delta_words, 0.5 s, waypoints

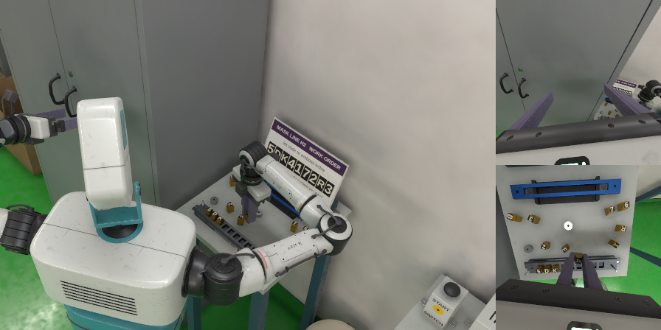R 69 1317 1067, 0 100 0, 57 0 -82, 19. L -404 1001 1134, 57 37 73, 82 -34 -47, 128. Base. Camera 1405, 4 72 70, 100 -5 0

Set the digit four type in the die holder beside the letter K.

R left 38 up 1 near 1 ccw 55 close 19 L right 0 B499500500
